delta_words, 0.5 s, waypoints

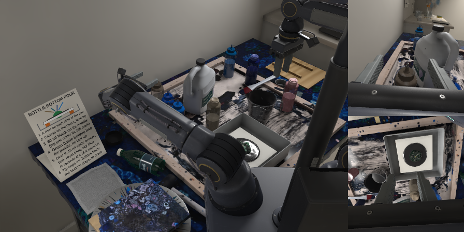R 357 633 985, 0 100 0, -78 0 -63, 37. L -114 848 1262, 63 9 77, 77 0 -64, 78. Base. Camera 1854, 0 64 76, 100 0 0

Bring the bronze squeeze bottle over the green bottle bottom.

R right 1 L left 2 down 21 near 5 tipaway 0 B500501499
